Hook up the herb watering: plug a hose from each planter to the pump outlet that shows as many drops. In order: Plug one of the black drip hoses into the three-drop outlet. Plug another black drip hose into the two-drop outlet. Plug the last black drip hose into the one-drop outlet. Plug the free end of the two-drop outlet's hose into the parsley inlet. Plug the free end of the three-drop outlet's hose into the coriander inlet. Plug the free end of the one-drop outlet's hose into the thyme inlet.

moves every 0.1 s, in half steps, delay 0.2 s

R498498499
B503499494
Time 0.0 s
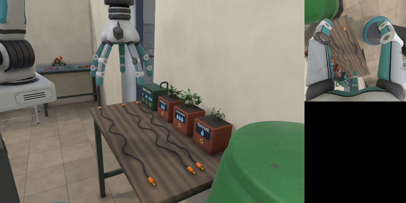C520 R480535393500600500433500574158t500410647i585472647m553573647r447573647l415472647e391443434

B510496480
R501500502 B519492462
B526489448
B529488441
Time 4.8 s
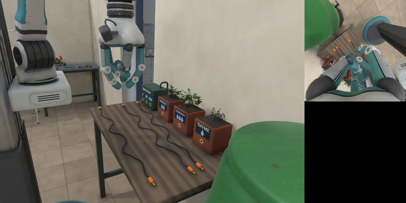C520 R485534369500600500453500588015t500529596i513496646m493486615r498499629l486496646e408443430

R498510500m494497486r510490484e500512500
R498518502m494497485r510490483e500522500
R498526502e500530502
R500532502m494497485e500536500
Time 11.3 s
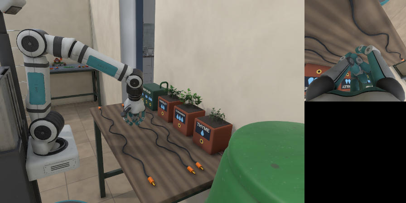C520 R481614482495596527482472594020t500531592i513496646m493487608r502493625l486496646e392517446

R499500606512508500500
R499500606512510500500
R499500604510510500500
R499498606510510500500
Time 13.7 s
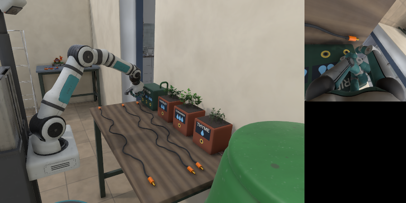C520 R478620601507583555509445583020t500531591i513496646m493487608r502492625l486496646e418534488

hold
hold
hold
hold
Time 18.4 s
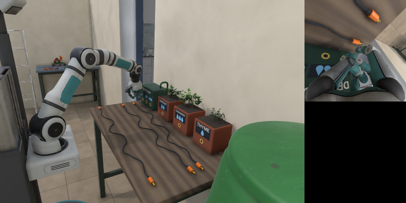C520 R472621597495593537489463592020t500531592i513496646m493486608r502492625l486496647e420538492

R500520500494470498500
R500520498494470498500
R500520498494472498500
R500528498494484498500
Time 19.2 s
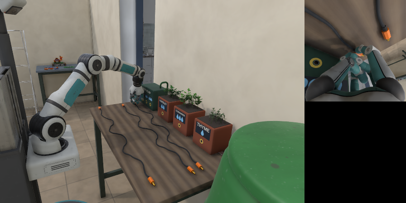C520 R472633598488596525461472588021t500531591i513496646m493486608r502492625l486496647e425546500

hold
hold
R498500498i489503496l511503496
Ri487504495l514503494
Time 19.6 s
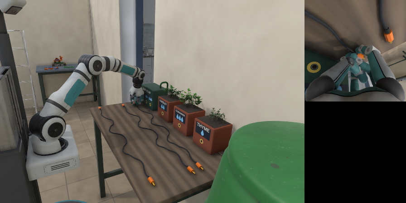C520 R473634598488596525461472588020t500531591i513496646m493486608r502492625l487496646e425546500

Ri490503497l511502496
Rl509500496
Ri492501496
Rl510499495
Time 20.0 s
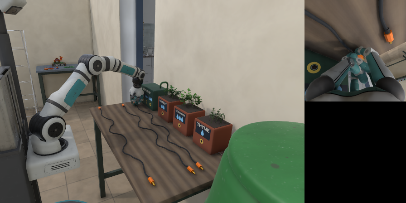C520 R472634597488596525461472588021t500531591i510498647m493486608r502492625l490498647e425546500

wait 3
R500480496500508498500
R500462492500516498500
R502456486500526500500
R503466480500534500500
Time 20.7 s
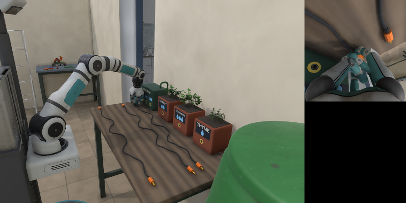C520 R473631597490596526464473589020t500531591i510498647m493486608r502492625l490498647e424544498

R505474478500536500500
R505478476500538500500
R507482474500538500500
R507486472500538500500
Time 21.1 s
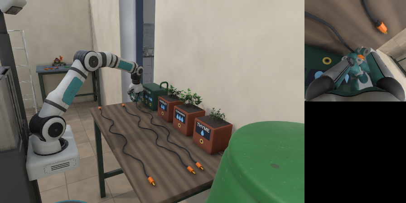C520 R474625594497596527487473595021t500531591i510498647m493486608r502492625l490498647e420539494

R507490472498538500500
R507492472498538500500
R507494472500538500500
R507494472500538500500
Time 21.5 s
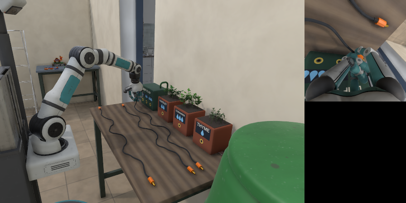C520 R476623588504596526515473595020t500531591i510498647m493486608r502492625l490498647e418535489

R507496472500536500500
R507498474500536500500
R507500474498538500500
R507500472498538500500
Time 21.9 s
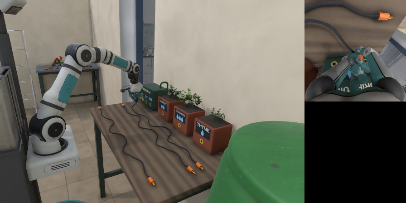C520 R477622583511596525541473587021t500531591i510498647m493486608r502492625l490498647e416532486

R507498472500538500500
R507500472500538500500
R509502472500538500500
R511504472500538500500
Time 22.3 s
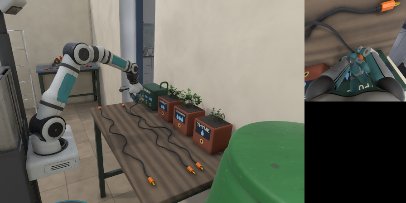C520 R479623578517596520561474574021t500531591i510498647m493486608r502492625l490498647e414531484

R515504472500538500500
R519506474500536500500
R526508483498528500500
R530508491498516500500
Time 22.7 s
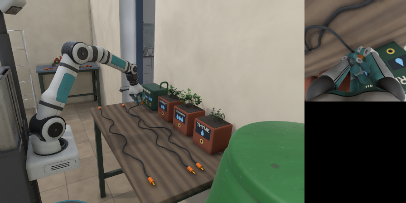C520 R482624572522596515580474554021t500531591i510498647m493486608r502492625l490498647e414530483

R520504497500508500500
hold
hold
hold
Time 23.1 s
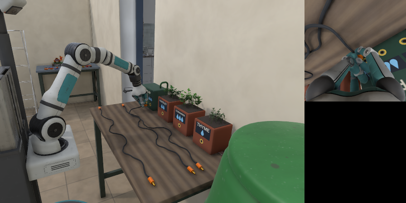C520 R487626570523597511587474542021t500531592i510498647m493486608r502492625l490498647e416532485

hold
R504496500r510492483
R508496502502500500500
R512498502
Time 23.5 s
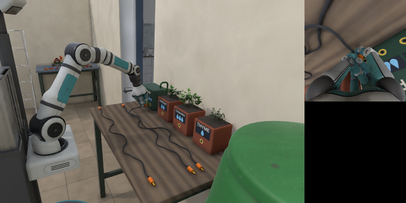C520 R488626570523597511587474542021t500531591i510498647m493486608r502492625l490498647e417532485

R512498502
R512496504
R512496504
R512494504502498496500
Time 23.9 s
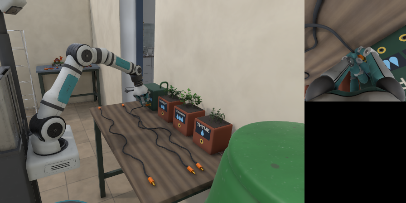C520 R490625571523597512587474541021t500531592i510498647m493486608r502492625l490498647e418533486

R512492506504494490500
R516492506509494480500
R518494506513496474500
R522492509517498470500
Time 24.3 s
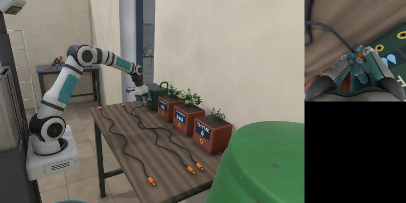C520 R493625573529594515584467543021t500531591i510492647m493486608r502492625l491492647e417533486

R524492509517498468500
R526490511517498468500i492512494l508510494
R526488515517500470500i491513494l509511494
R524490515513500480500
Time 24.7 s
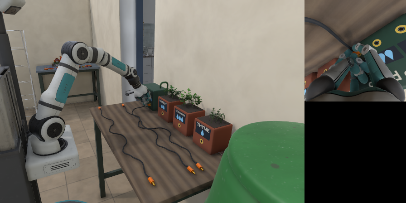C520 R495624574547585525575447540021t500531591i511484648m493486608r502492625l491484647e413529482

Rl509513495
hold
hold
R502502500
R488508492
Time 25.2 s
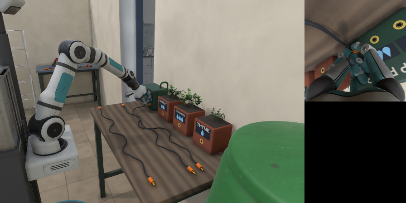C520 R496623575553580528571440538021t500531590i510482647m493486608r502492625l491482647e412529481

R480510487
R480506487i490509494l509506495
R486502492i490502495l508499496
Ri491498496l507497497
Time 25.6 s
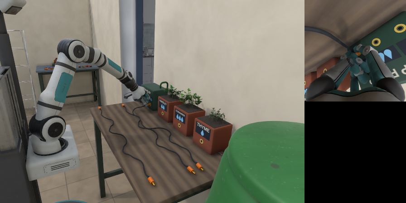C520 R494625573554579529570439537021t500531591i511495647m493486608r502492625l492495646e410527479

R494498496i493497497l506497498
Ri494497497
Ri503499500l495498500
Ri506499501l490497501
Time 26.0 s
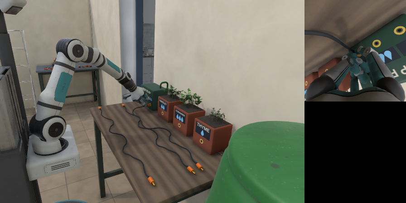C520 R493625573555579529570438537021t500531590i509497646m493486608r502492625l491496647e410527479

Ri508499501
Ri504500500l495499500
Ri500501500l501501499
Ri498500500l503502499
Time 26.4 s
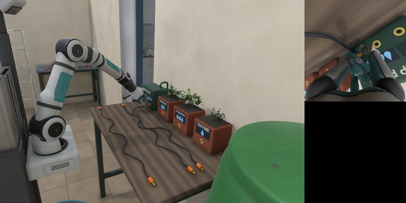C520 R492625573554579529570438537021t500531591i515496647m493486608r502492625l483494647e410527479

hold
Rr510492482l502501500
hold
hold
R486476496
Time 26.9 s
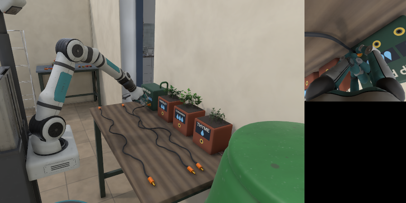C520 R492625573554579529570438537021t500531590i514496647m493486608r502491625l486495647e410527479

R472456493500498500500
R466454493500486502500
R468468497498472506500
R472478503496466506500
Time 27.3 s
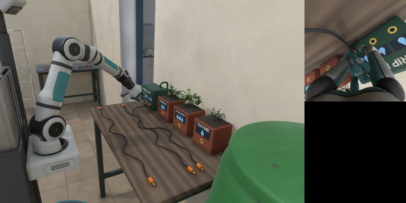C520 R487618572553579531568439540021t500531591i514496647m493486608r502491624l486496647e406524474

R472484505496464504500
R472488505496464504500
R474490505496464506500
R474494507496462506500
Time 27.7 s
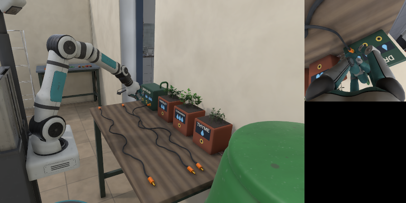C520 R481615574541582541558442558021t500531590i514496647m493486608r502491624l486496646e404522470

R474496509496462504500
R476496509494464502500
R476496509494464504500
R476498509496462504500
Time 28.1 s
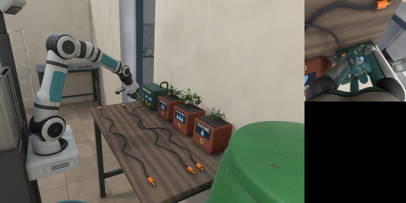C520 R476615576528584546544446572021t500531591i514496647m493486608r502491624l487496646e405522469

R476500509496462502500
R476500509494464502500
R476498509494464502500
R476498509494464500500
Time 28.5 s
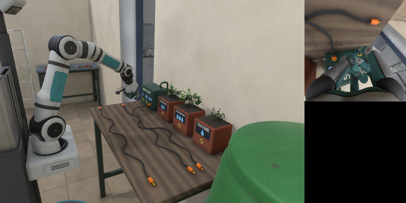C520 R469615579511587548520451585021t500531591i514496647m493486608r502491624l487496646e407523471

R476500509494464500500
R474502511494464500500
R474502509494464500500
R474502509494464500500
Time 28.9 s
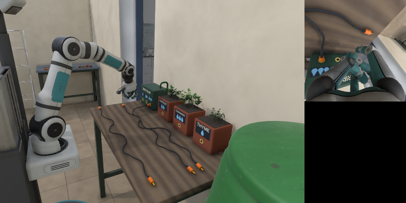C520 R464615581499589545497455589021t500531591i514496647m493486608r502491624l487496646e409525475

R472502511494464500500
R470506513494464500500
R472508513494464498500
R476516509496470498500
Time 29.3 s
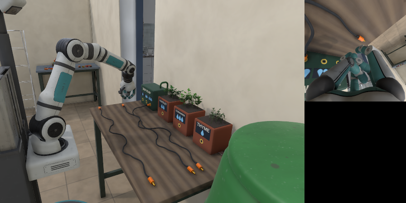C520 R457617584487591539472459587021t500531591i514496647m493486608r502491624l487496646e411527479

R480520507496478498500
R486512504498488500500
R494502500500496500500
hold
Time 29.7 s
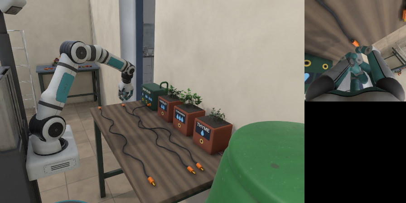C520 R453620586482593533457462582021t500531590i514496647m493486608r502491624l487496646e412529483

hold
R502526500494500496500
R502552500488500494500
R500556502486500494500
R498540500490500494500
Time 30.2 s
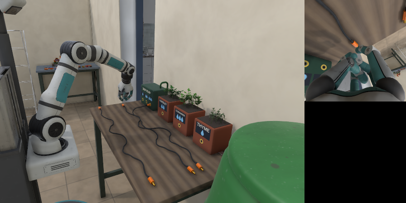C520 R453624586484594530456466583021t500531591i514496647m493486608r502491624l487496646e413531486

R498528498
R498518496
R500508498
hold
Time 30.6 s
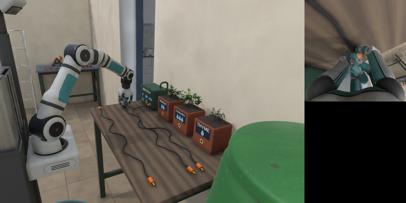C520 R453633586487596525455472585021t500531590i514496647m493486608r502491624l487496646e414533489

hold
Ri486504494l514504494
hold
Ri488503495l511503495
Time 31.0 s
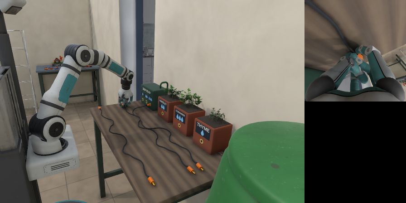C520 R453634586487596525455472585021t500531591i511497646m493486608r502491624l489497645e414534490

Ri490500496l510501496
Ri490500495
Rl510501495
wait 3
R502472498
R506448498500502500500
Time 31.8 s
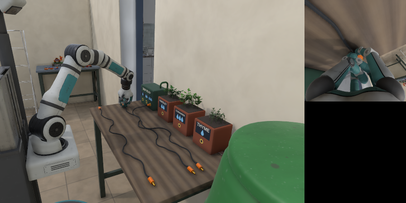C520 R453634586487596525455472585021t500531591i510499646m493486608r502491624l491498646e414534490

R512444498500514500500
R516460498498526500500
R518472502500532500500
R518482502500536500500
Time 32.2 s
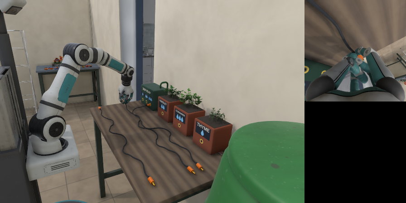C520 R455625586489596525461472588021t500531591i510499647m493486608r502491624l491498646e413532487

R518492500500538500500
R518496500500538500500
R518498498500538500500
R516500498500538498500
